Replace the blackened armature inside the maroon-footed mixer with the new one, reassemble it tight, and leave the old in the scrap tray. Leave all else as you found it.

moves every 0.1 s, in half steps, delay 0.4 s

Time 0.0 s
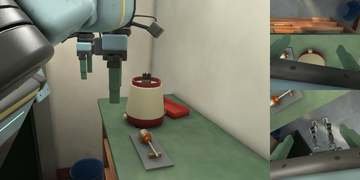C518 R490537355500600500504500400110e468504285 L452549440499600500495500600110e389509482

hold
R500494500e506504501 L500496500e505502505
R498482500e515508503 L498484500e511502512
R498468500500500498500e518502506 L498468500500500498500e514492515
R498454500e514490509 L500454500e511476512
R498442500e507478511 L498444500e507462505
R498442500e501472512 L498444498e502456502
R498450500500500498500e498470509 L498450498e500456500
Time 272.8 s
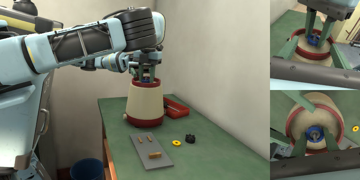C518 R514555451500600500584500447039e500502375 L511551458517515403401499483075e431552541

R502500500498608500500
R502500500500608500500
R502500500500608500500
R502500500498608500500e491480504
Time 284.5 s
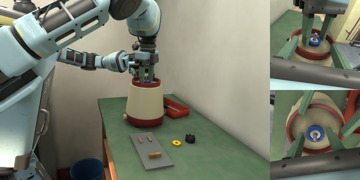C518 R514555451500600500555500583052e489481381 L511551458517515403401499483075e431551542

R500502502500388500500
R500504502500388500500
R502500502500388500500
R502502500498386500500e509518496
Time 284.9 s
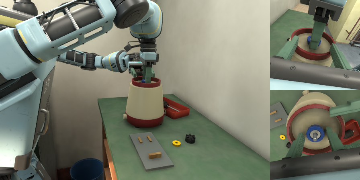C518 R514555450500600500475500597052e493486378 L511551458517516403401499483075e431551542

R502502500500386500500
R502502502500388502500
R502500502500388502500
R500502500498388500500
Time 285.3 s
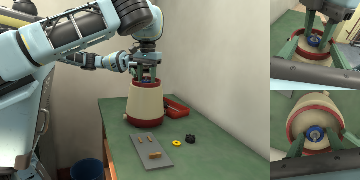C518 R514555451500600500412500547052e496491377 L511551458517515403401499483075e431551542

R500502500500386500500e504510501
R502502502500386500500
R502500502500388500500
R502502500500388500500
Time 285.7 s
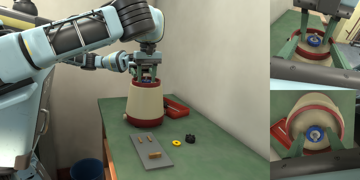C518 R514555451500600500406500466052e498495376 L511551458517515403401499483075e431551542

R502502500500386500500
R502502502500386500500
R500502502498388500500
R500500502498388500500
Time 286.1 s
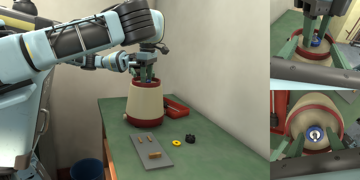C518 R514555451500600500462500407052e499498375 L511551458517515403401499483075e431551542

R502502502500398500500e502506502
R502502502500416500500
R502500500500444500460
R500500500500474500460
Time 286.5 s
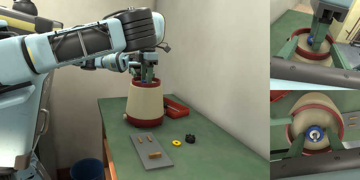C518 R514555451500600500543500410052e500502375 L511551458517515403401499483075e431551542

R502502500500494500460
R502502502500500500460
hold
hold
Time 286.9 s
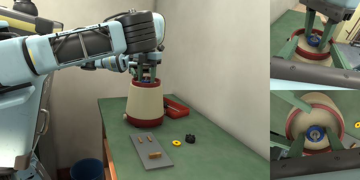C518 R514555451500600500583500445044e501504375 L511551458517515403401499483075e431551542

R502502502500514500500
R502502502500540500500
R502502502500570500500
R502502502500594500500
R502502500500608500500
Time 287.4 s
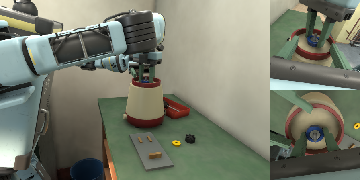C518 R514555451500600500583500444039e501504375 L511551458517515403401499483075e431551542

R502502500500612500500e494482501
R502502500500614500500
R502502500500614500500
R502502500500612500500
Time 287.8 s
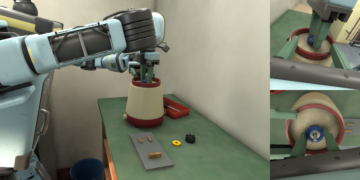C518 R514555451500600500541500409039e501503375 L511551458517515403401499483075e431551542

R502502500500612500500
R502502500500614500500e494482501
R502502500500614500500
R502502500500614500500
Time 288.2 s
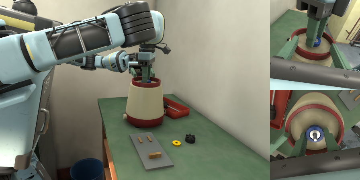C518 R514556451500600500460500409039e499499375 L511551458517515403401499483075e431551542

R502502500500612500500e490478502
R502502500500612500500
R502500498500612498500
R502500498500614498500
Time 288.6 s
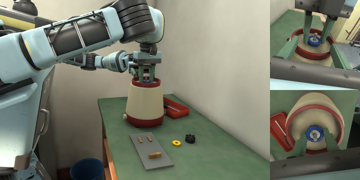C518 R514556451500600500405500469039e498496376 L511551458517515403401499483075e431551542

R502500498500614500500
R502500498500612500500e485472507
R502500498500612498500
R500500500500614498500
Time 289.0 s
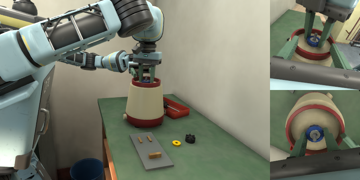C518 R514556451500600500413500549039e496492377 L511551458517515403401499483075e431551542

R500500500500614500500
R500500500500612500500
R500500500498612500500
R502500500500612500500
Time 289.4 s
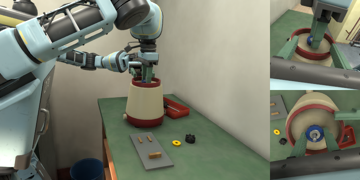C518 R514556451500600500478500598039e494487378 L511551458517515403401499483075e431551542

R502500500500612500500
R502500500500602500500e478476519
R502500500500584500500
R502500500500556500500
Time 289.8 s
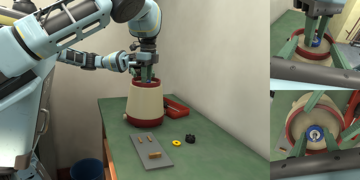C518 R514556451500600500558500582039e490482380 L511551458517515403401499483075e431551542

R502500500500526500500
hold
hold
R502500500500500500513
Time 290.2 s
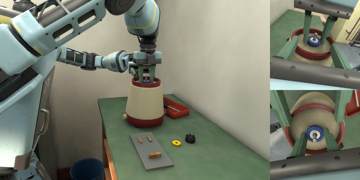C518 R514556451500600500596500526039e486478383 L511551458517515403401499483075e431551542

hold
hold
hold
R502502502500496500500
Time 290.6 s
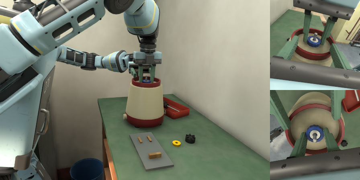C518 R514556451500600500598500520040e485477384 L511551458517515403401499483075e431551542

R502502502500472500500
R500502502500444500500
R500502500498418500500
R502502500498398500500
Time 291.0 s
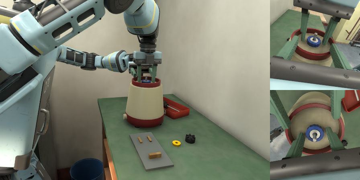C518 R514555451500600500598500521052e485477383 L511551458517515403401499483075e431551542

R502500502500390502500
R502502502500388502500
R502502500500388500500
R500502500500386500500
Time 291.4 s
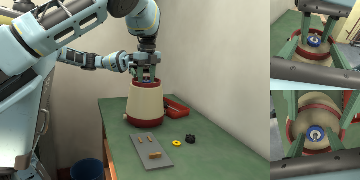C518 R514556451500600500578500562052e488479382 L511551458517515403401499483075e431551542

R500500502500386500500e511516493
R502502502500388500500
R502500502500388500500
R502502500500386500500
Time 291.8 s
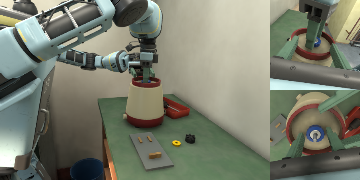C518 R514556451500600500506500600052e492485379 L511551458517515403401499483075e431551542

R502502502500386500500
R502502500498388500500
R500500502498388500500
R500500502500388500500e505514497
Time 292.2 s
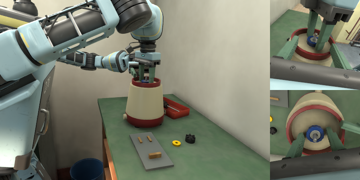C518 R514556451500600500430500572052e495489377 L511551458517515403401499483075e431551542

R502502500500386502500
R502502500500386502500
R502504502500388500500
R502500502500388500500
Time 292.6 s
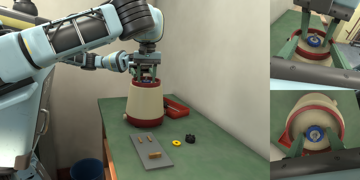C518 R514556451500600500400500496052e498494376 L511551458517515403401499483075e431551542

R502502500500388500500e505512497
R502502502500386500500
R500502502500386500500
R500500502498388500500
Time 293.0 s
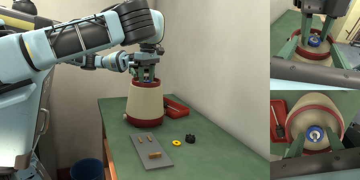C518 R514556451500600500436500423052e499498375 L511551458517515403401499483075e431551542

R502502500498388500500
R502502502500390500500
R502502500500406500500e502504500
R502500500500428500497
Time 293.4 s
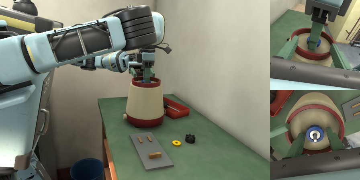C518 R514556451500600500514500401052e500501375 L511551458517515403401499483075e431551542

R500500502500460500500
R500502502500486500497
R502502502
R502502500500502500497
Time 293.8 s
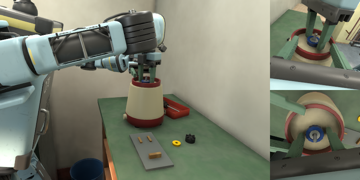C518 R514556450500600500577500436052e501504375 L511551458517515403401499483075e431551542

hold
R502500502500500500497
R502500502
R502500502500500500497
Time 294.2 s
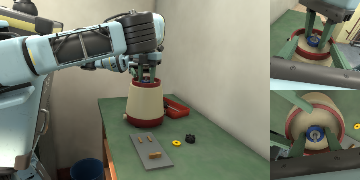C518 R514556451500600500584500446043e501504375 L511551458517515403401499483075e431551542

hold
R502500502500504500500
R502500502500526500497
R502500502500554500500
R502500502500584500500
R502500502500604500500
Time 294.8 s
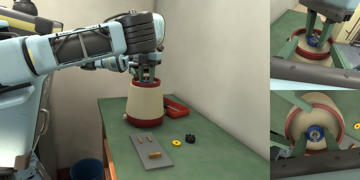C518 R514556450500600500584500445040e501504375 L511551458517515403401499483075e431551542

R502500502500610500500
R502500502500612500500e494482501
R502500500500614500500
R502500500500614500500
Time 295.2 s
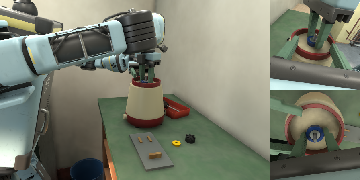C518 R514556451500600500558500419040e501503375 L511551458517515403401499483075e431551542

R502500500500614500500
R502500500500614500500
R502500500500612500500e492478500
R502500500500612500500
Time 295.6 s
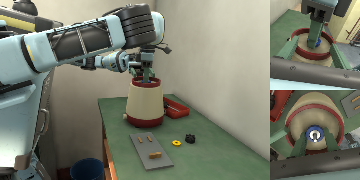C518 R514556451500600500480500402040e500500375 L511551458517515403401499483075e431551542

R502500498500614500500
R502500498500614498500
R502500498500612498500
R502500498500612500500e489474505
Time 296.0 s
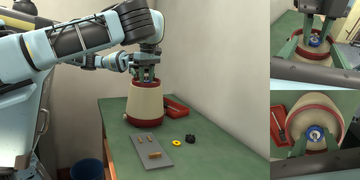C518 R514556451500600500414500450040e499497376 L511551458517515403401499483075e431551542

R502500498500614500500
R502500498498614500500
R500500498498612500500
R500500498500612500500
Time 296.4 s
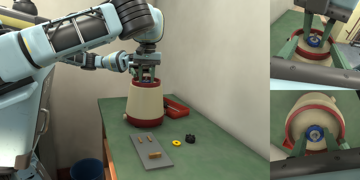C518 R514556451500600500405500530040e497493376 L511551458517515403401499483075e431551542

R500500498500614500500
R500500498498612500500
R500500500498612500500e478472513
R500500500500614500500
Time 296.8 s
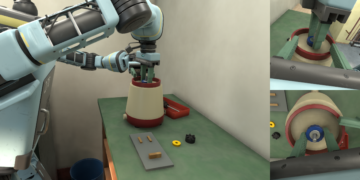C518 R514556451500600500458500591040e495488378 L511551458517515403401499483075e431551542

R500500500500614500500
R500500500500610500500
R502500500500592500500
R502500498500572500500
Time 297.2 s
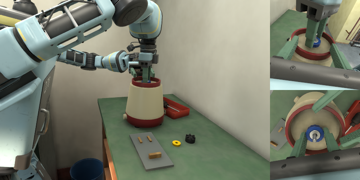C518 R514556451500600500539500592040e491484380 L511551458517515403401499483075e431551542

R502500498500542500497
R502500500
hold
hold
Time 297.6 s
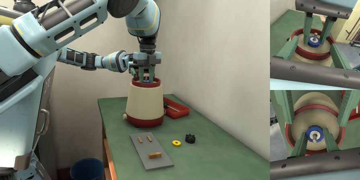C518 R514556451500600500592500538038e487479382 L511551458517515403401499483075e431551542

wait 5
R502502500
hold
hold
R502502500500502500512
hold
hold
hold
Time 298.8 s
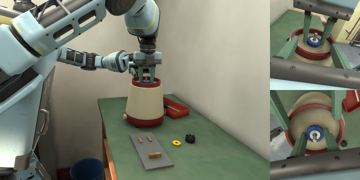C518 R514556451500600500598500521039e486478383 L511551458517515403401499483075e431551542

R500500502500488500500
R500500502500464500500
R502502500498438502500
R502502500498416502500
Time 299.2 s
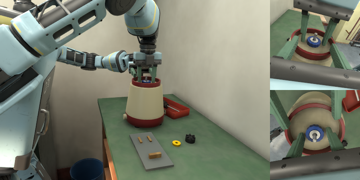C518 R514556450500600500598500521051e486478383 L511551458517515403401499483075e431551542

R502502502500404500500
R502502502500400500500e514518491
R502502502500410500500
R502500502500426500500
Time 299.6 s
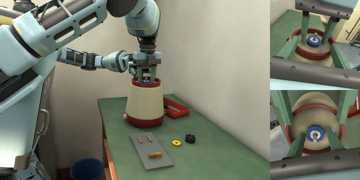C518 R514556450500600500590500544051e488480382 L511551458517515403401499483075e431551542

R500504500500450500497
R502500500500478500500
R502502502500494500497
hold
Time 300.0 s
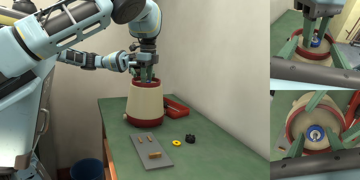C518 R514556451500600500540500592051e491483380 L511551458517516403401499483075e431551542

R500500502500500500497
hold
R502500500500502500497
R502502500
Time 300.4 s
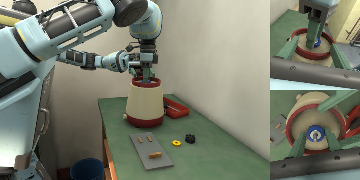C518 R514556450500600500518500598045e492485379 L511551458517515403401499483075e431551542

R502502500500500500497
hold
R502502500500500502497
hold
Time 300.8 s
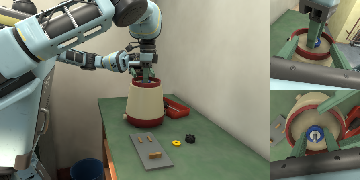C518 R514556451501600500519500598039e492485379 L511551458517515403401499483075e431551542

R502502500500512500500
R502502500500532500500
R502502500500558500500
R504502499500580500497
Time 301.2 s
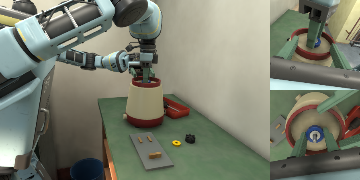C518 R514556451500600500519500598038e492485379 L511551458517515403401499483075e431551542

R504502499500584500500
R502502500500574500500
R502500500500552500497e488486511
R502500500500526500500
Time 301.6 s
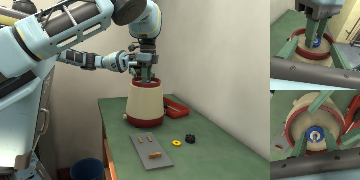C518 R514556451500600500547500588039e491484379 L511551458517515403401499483075e431551541

R502500500500508500497
hold
R502500500500500500497
hold
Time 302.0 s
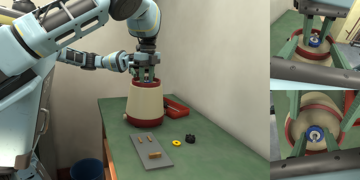C518 R514556451500600500580500560039e489481381 L511551458517515403401499483075e431551541

hold
R502500500500502500490
R502500500500502500490
R502500500500506500490
R502500500500510500500
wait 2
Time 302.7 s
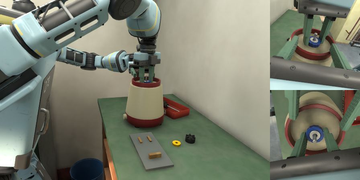C518 R514556451500600500581500559038e489480381 L511551458517515403401499483075e431551541

R500500500500508500500
R500500500500514500500
R500500500500516500500
R502500500500516500500
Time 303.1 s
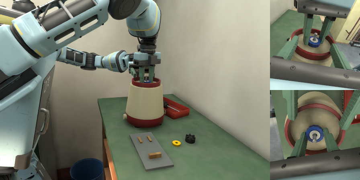C518 R514556451500600500583500556038e488480381 L511551458517515403401499483075e431551541

hold
hold
R500500500500510500500
R500500500500516500500
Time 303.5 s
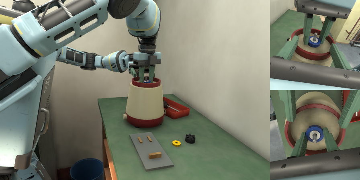C518 R514556451500600500587500550037e488480382 L511551458517515403401499483075e431551541

R502500500500518500500
R502500500500520500500
hold
R502500500500514502500
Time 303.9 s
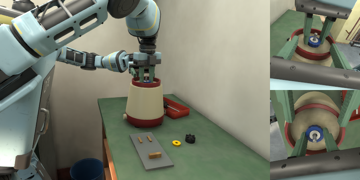C518 R514556451501600500589500546037e488479382 L511551458517515403401499483075e431551541

hold
hold
R502500500500512500515
hold
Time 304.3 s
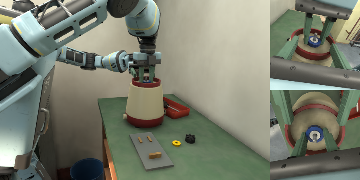C518 R514556451501600500591499542037e487479382 L511551458517515403401499483075e431551541

hold
hold
R500490502
R500470502
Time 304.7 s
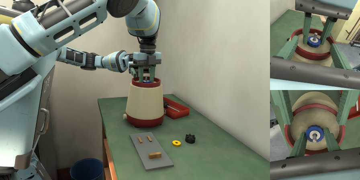C518 R514556450501600500592499540048e487479382 L511551458517515403401499483075e431551541

R505450495500496502494
R511438485500486500500
R523458466500476500500
R537498438498472500500
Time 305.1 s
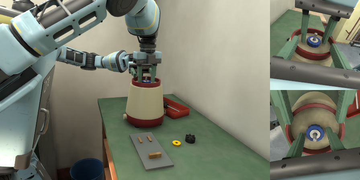C518 R514555451500600500593500537052e487478382 L511551458517515403401499483075e431551541

R549528417498470502500
R552536411500470500500
R552536411500470500500
R550536413500470500500
